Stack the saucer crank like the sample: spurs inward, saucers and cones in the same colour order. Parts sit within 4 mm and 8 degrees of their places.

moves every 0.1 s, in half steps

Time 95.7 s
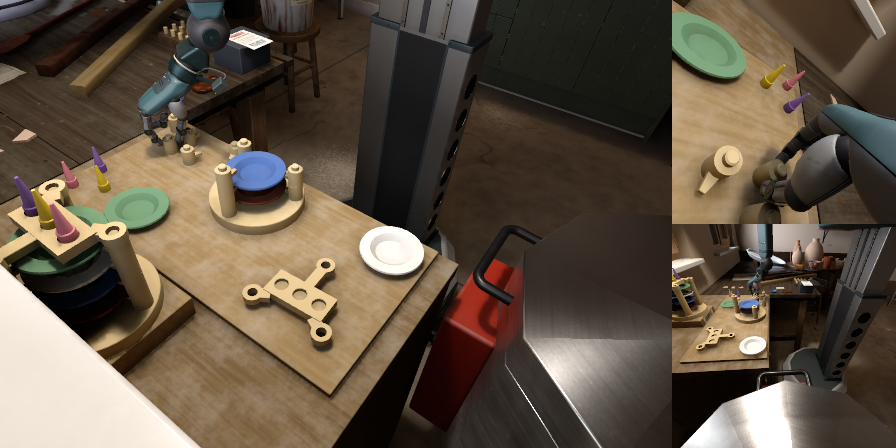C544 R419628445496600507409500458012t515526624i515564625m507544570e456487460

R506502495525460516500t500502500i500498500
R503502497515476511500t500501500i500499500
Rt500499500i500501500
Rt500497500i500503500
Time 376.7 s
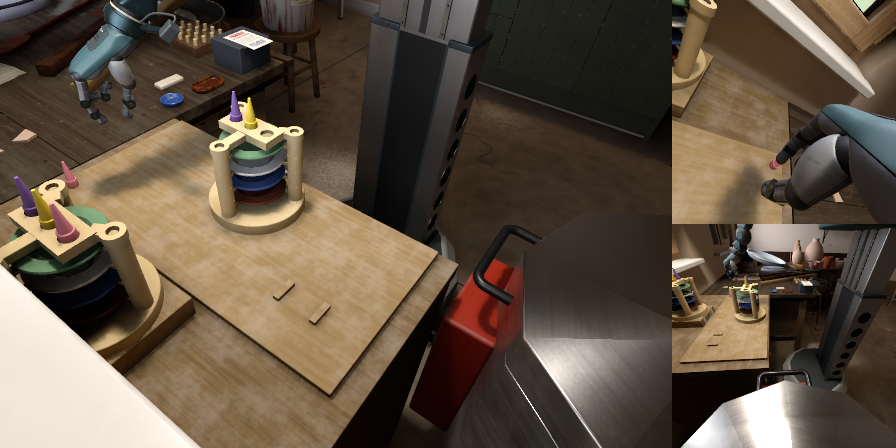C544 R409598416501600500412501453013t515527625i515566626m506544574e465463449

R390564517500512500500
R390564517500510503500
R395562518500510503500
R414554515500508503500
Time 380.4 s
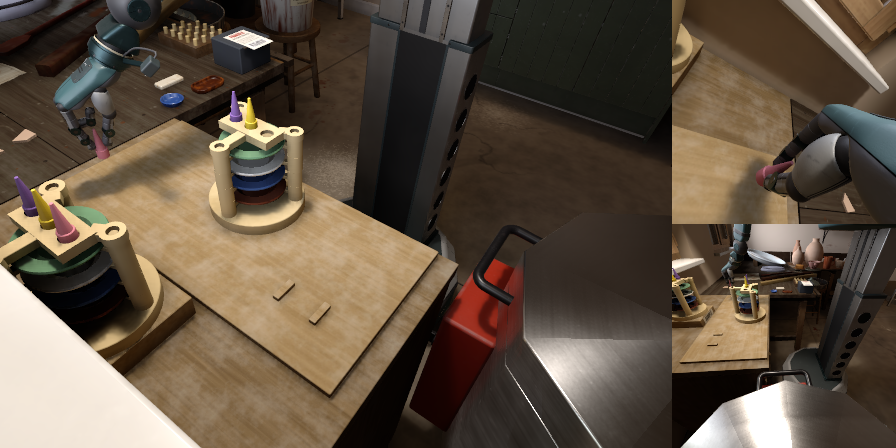C544 R405606412499600500412499452002t515534625i516558626m506544568e462477448

R607434485501488499500
R609434484501486499500
R609434484500486497500
R609434484500486497500
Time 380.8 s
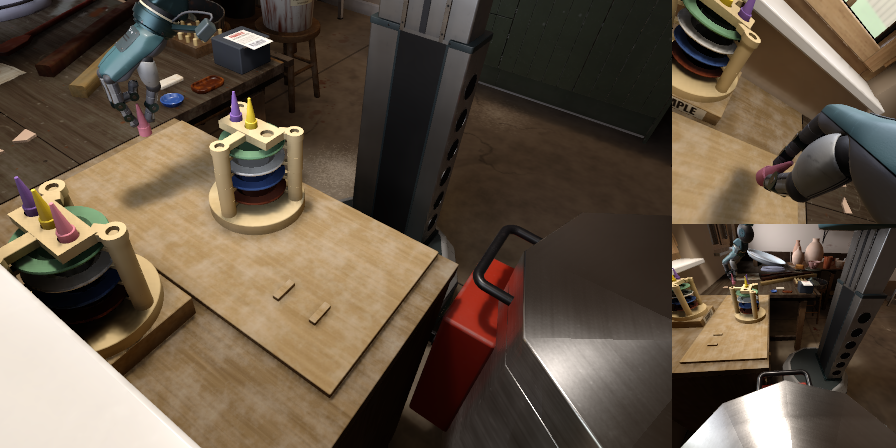C544 R427592410499600500417499444002t515534625i516558626m506544568e470458444

R607434485500484497500
R606434484501482499500
R607434483501482499500
R610434483499482499500
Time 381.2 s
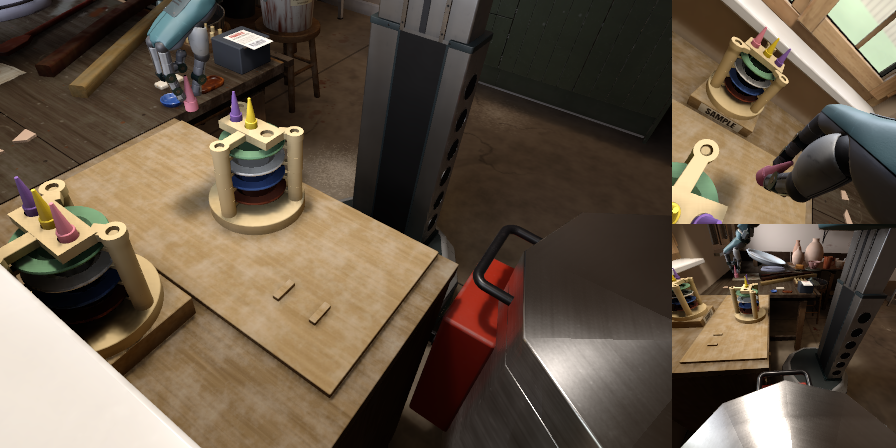C544 R449578407499600500425500434002t515534625i516558626m506544568e483441443

R610434483499480499500
R610438483501478499500
R606454484501478499500
R584512487500482497500
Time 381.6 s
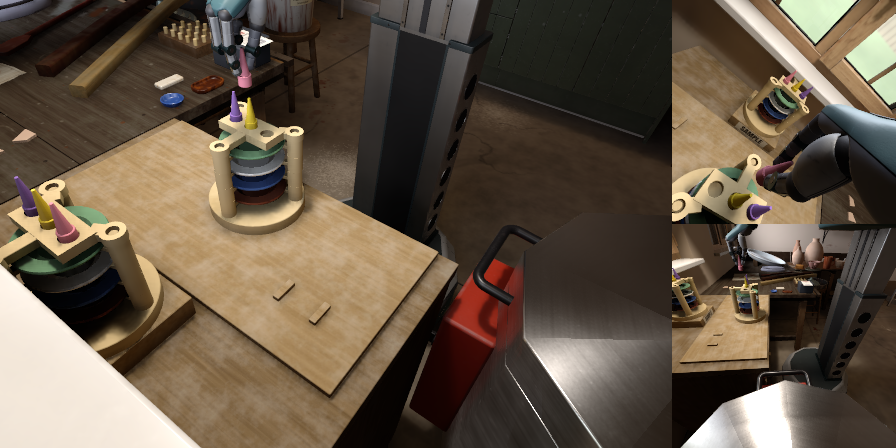C544 R469567405499600500435500424002t515534625i516558626m506544568e498428443

R555572489500488497500
R525592492
R509574495
R504540499
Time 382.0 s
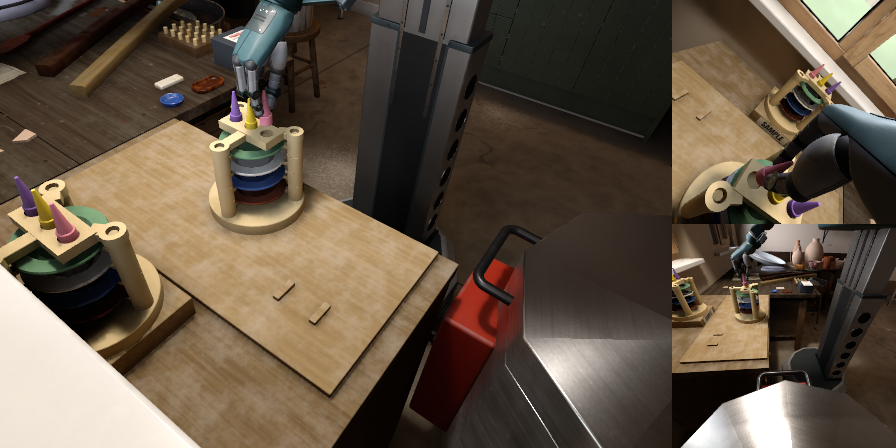C544 R476583404500600501439501421002t515534625i516558626m506544568e494441432

hold
R500502500
hold
hold
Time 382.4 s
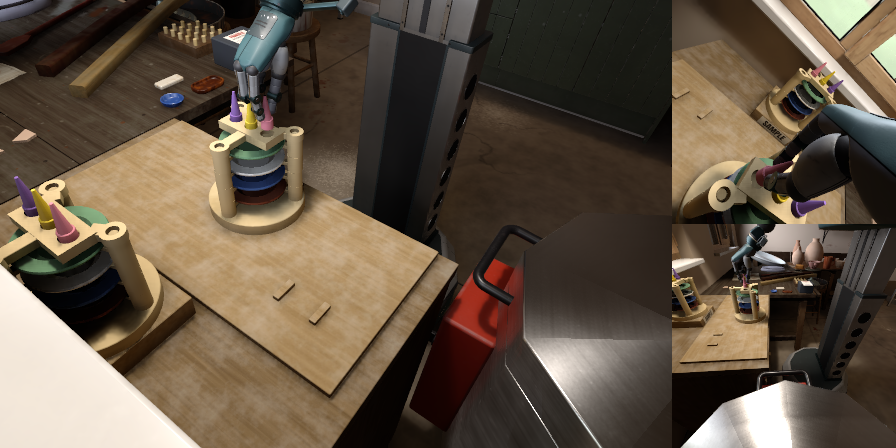C544 R476584403500600500439500421002t515534625i516558626m506544568e493443431

R500508500499500501500
R500518500496502501500
R499522499
R499518499
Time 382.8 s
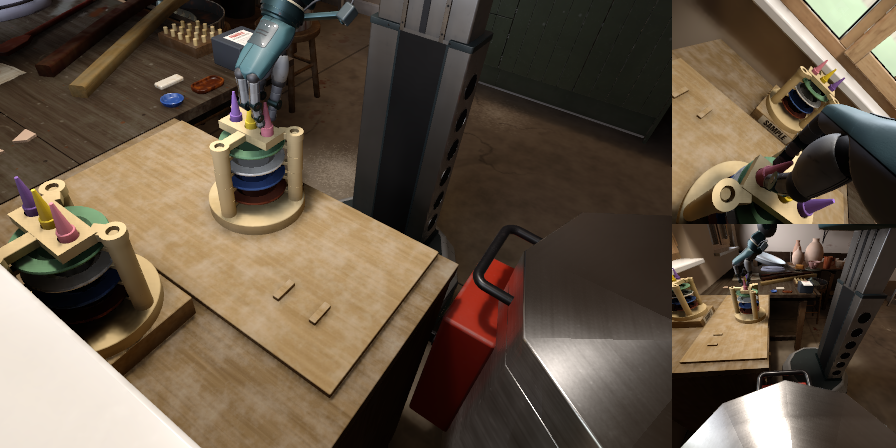C544 R476587403500600499438499422002t515534625i516558626m506544568e491446430

R500508500
hold
hold
Rt500503499i500497499
Rt500501500i500499500
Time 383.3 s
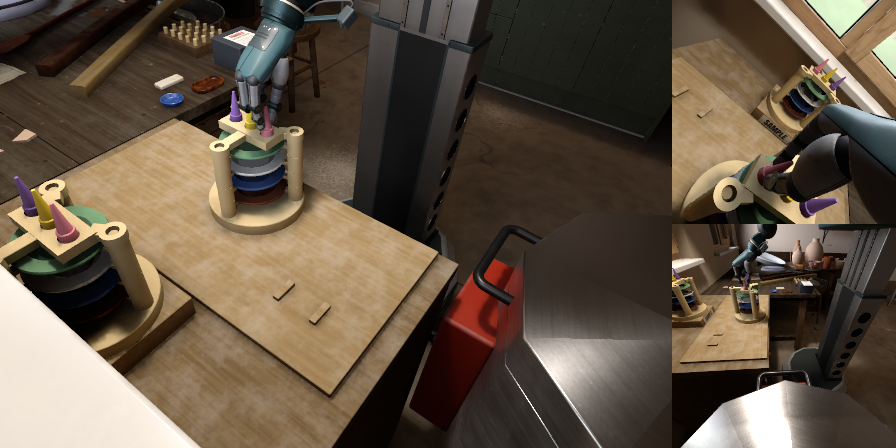C544 R476588403500600498438499422002t515534625i516559626m506544568e491448429

Rt500498500i500502500
Rt500496500i500504500
Rt500493499i499508499m500500502
Rt500495499i499506499
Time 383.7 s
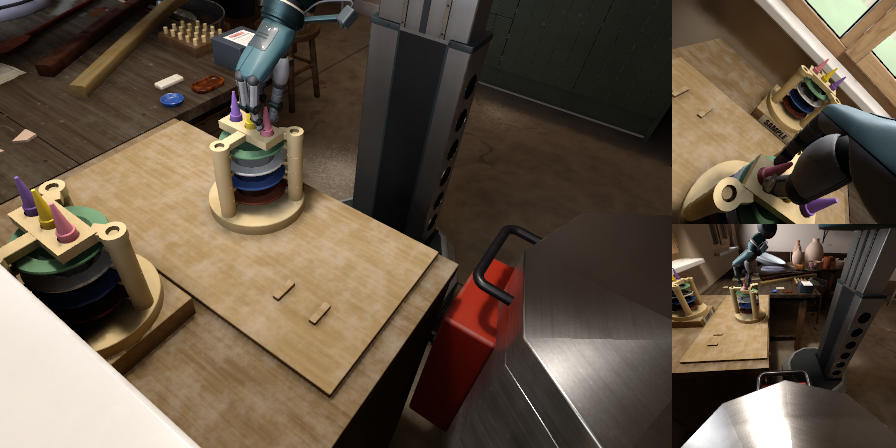C544 R476588403500600499438499422007t515531625i516562626m506544568e491448429

Rt500498499i499503499m500500502
Rm500500502
R499488501t500501500i500499500m500500502
R499466501m500500502
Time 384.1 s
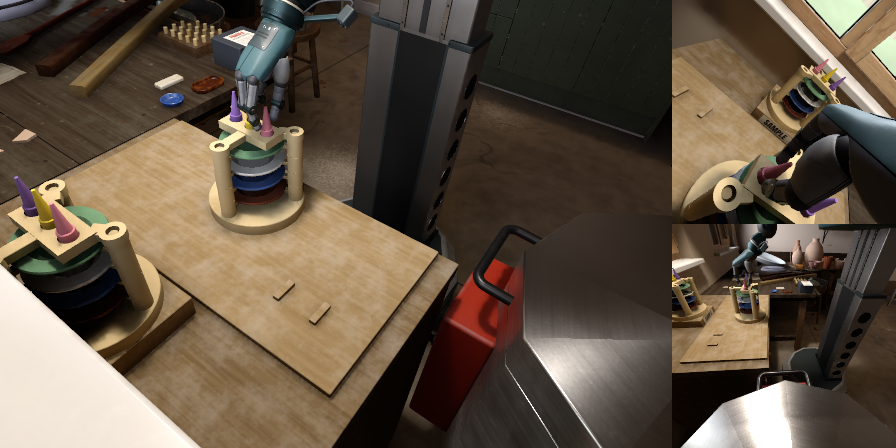C544 R476588403500600499438499422011t515528624i515565625m507544571e491447430

R490442516501502501500m500500502
R478428538503506503500t500501500m500500502
R461442561505512503500t500488500i500512500
R447474582507516505500t500485500i500515500
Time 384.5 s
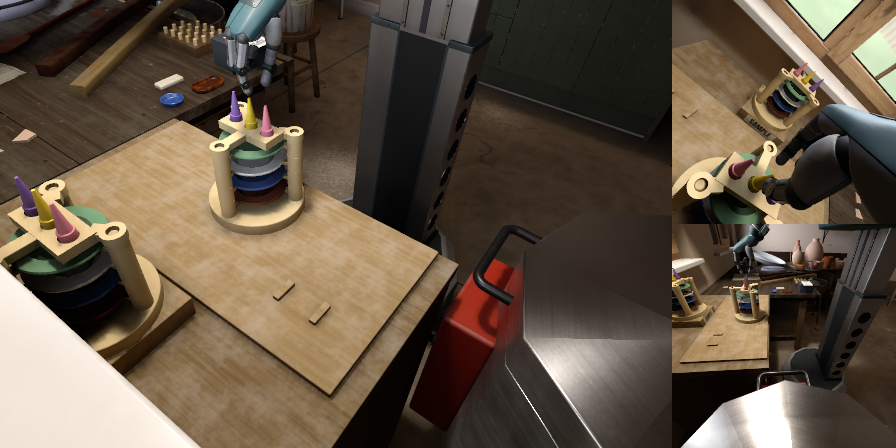C544 R472575411498600500435499424013t515528624i515566626m507543573e493434440

R440500593508516506500t500487500i500513500
R437514595508518506500
R437518598508520506500
R437518598508520506500
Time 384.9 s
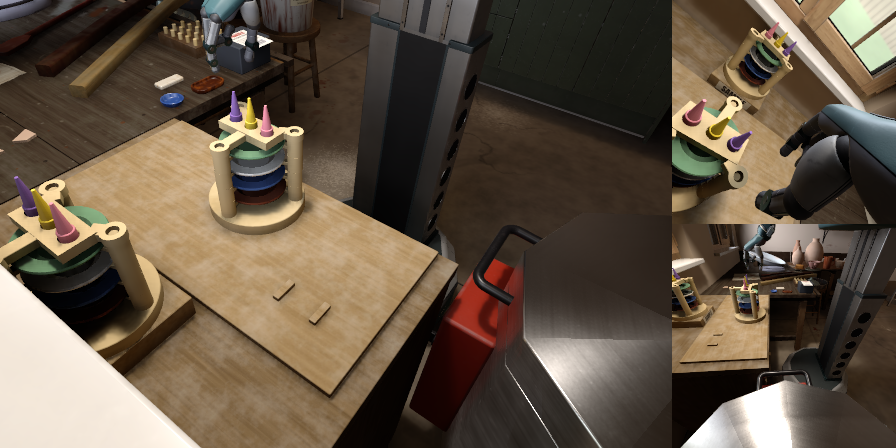C544 R459576430494600506425500434032t515515624i515579626m507544574e483435450

R445516589508516506500
R456518568507512505500m500500501
R470514545505508503500
hold
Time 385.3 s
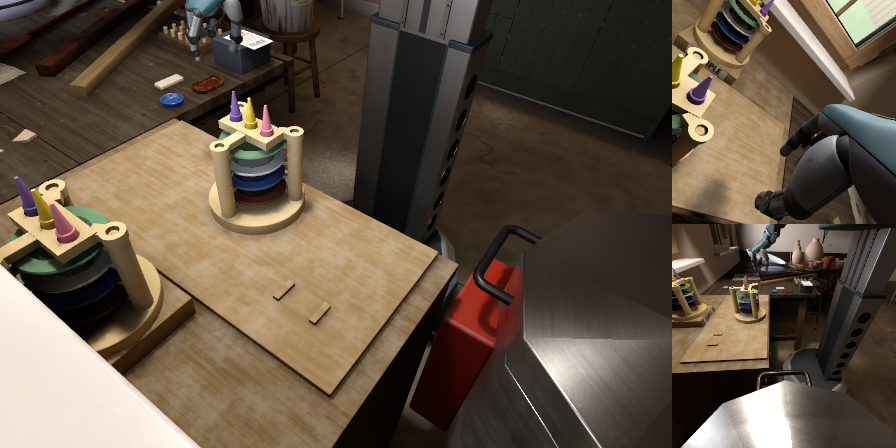C544 R450579444492599511419500441032t515514624i515579626m507543574e475438458

hold
R500500503
hold
hold
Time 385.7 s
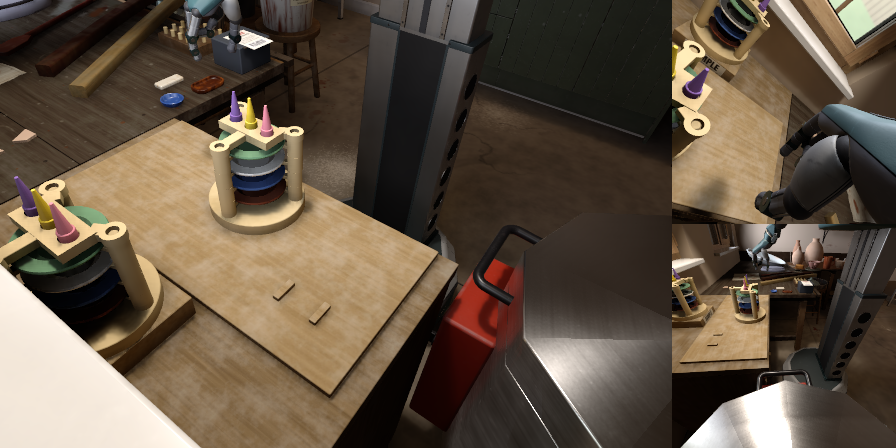C544 R450580445492599512419500441032t515514624i515579626m507543574e475439459

hold
hold
hold
hold
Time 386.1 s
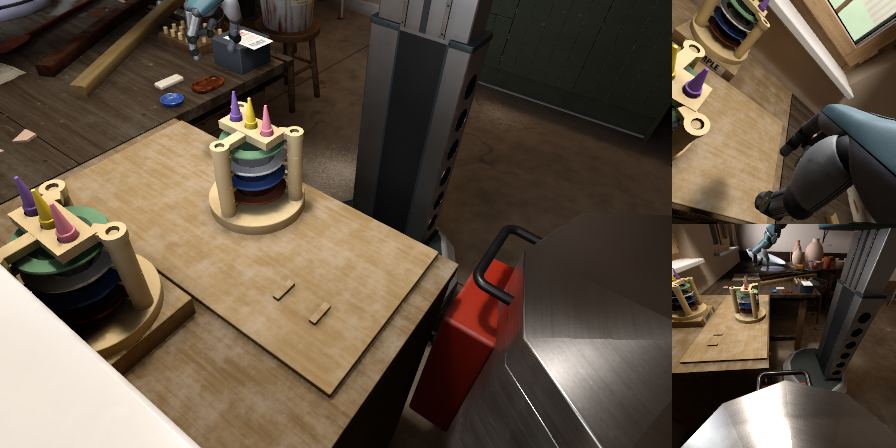C544 R450580445492599512419500441032t515514624i515579626m507543574e475439459

hold
hold
hold
hold
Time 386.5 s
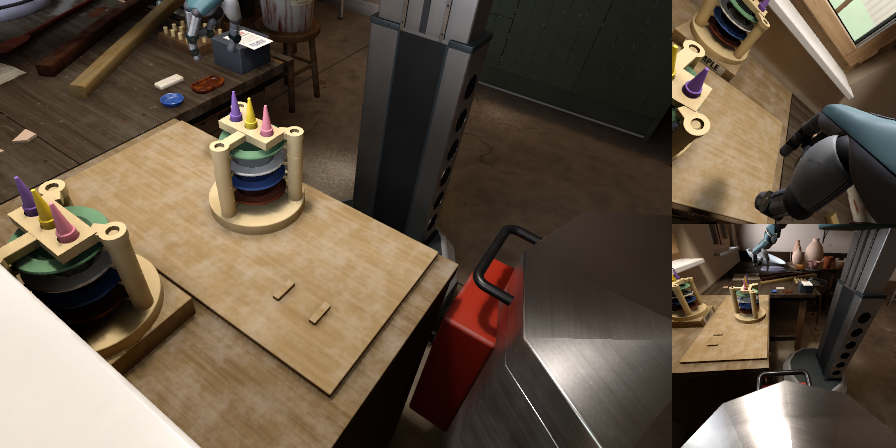C544 R450580445492599512419500441032t515514624i515579626m507543574e475439459

done
